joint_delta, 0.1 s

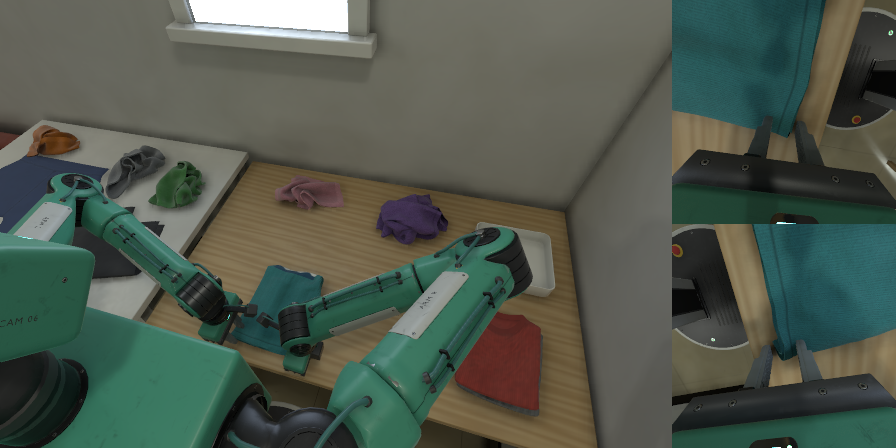R joints 84 30 -127 136 51 -65 27, 307 -108 16, 5 6 -100, 100 -1 4, 32. L joints 75 31 -116 133 52 -73 20, 320 86 18, 5 -7 -100, -100 1 -5, 31. Torso joints 627. Base. Camera 59 -304 871, 60 22 -77, 28 -96 -5

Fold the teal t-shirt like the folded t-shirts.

R497500499497496501500500 L497498499497497501501500
